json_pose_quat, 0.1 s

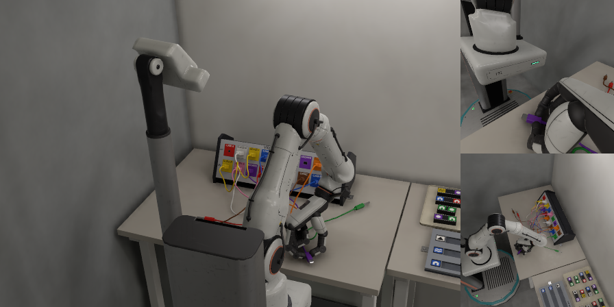R 369 -45 4, -36 -22 -91, -51 86 -1, 1, tips 24 50 154, 27 81 157, 10 62 91, -14 58 81, -30 58 74. Base. Camera -960 -418 1178, 79 36 -50, 38 -92 -7
{"arm": {"position": [0.369, -0.045, 0.004], "rotation": [0.206, 0.257, -0.942, 0.060], "gripper": 0.001, "thumb": [0.024, 0.050, 0.154], "index": [0.027, 0.081, 0.157], "middle": [0.010, 0.062, 0.091], "ring": [-0.014, 0.058, 0.081], "little": [-0.030, 0.058, 0.074]}, "base": [0.000, 0.000, 0.000]}

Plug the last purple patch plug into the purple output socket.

{"arm": {"position": [0.373, -0.042, 0.026], "rotation": [0.206, 0.232, -0.949, 0.054], "gripper": 0.000, "thumb": [0.026, 0.064, 0.148], "index": [0.029, 0.066, 0.148], "middle": [0.009, 0.064, 0.089], "ring": [-0.014, 0.060, 0.080], "little": [-0.030, 0.058, 0.073]}}
